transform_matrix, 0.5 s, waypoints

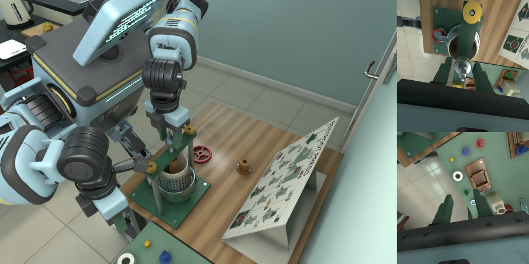R 503 -345 1038, 1 0 -100, 98 -22 1, 42. L 452 -96 1041, 0 0 -100, 100 -5 0, 43. Base. Camera 830 -473 1578, -43 58 -69, 82 58 -3
right matrix: 0.216 0.976 0.013 0.503 0.976 -0.216 -0.005 -0.345 -0.002 0.013 -1.000 1.038; gripper: 0.042
left matrix: 0.048 0.999 -0.004 0.452 0.999 -0.048 -0.004 -0.096 -0.004 -0.004 -1.000 1.041; gripper: 0.043
base: 0.000 0.000 0.000

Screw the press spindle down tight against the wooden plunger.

right matrix: 0.204 0.979 0.010 0.503 0.979 -0.204 0.000 -0.345 0.002 0.010 -1.000 1.038
left matrix: 0.123 0.992 -0.003 0.451 0.992 -0.123 -0.005 -0.095 -0.006 -0.002 -1.000 1.040; gripper: 0.000
